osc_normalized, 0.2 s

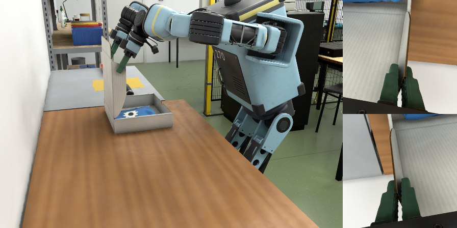R 587 -227 270, 51 8 -85, -15 99 1, 7. L 584 72 270, 51 -8 -85, 17 99 1, 7. Base. Camera 747 1345 561, -26 -90 -35, -96 28 0

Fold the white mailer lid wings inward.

[-0.004, 0.022, -0.001, -0.011, 0.003, -0.155, 0.85, -0.004, -0.023, -0.001, -0.007, 0.000, 0.154, 0.85, 0.000, 0.000, 0.000]
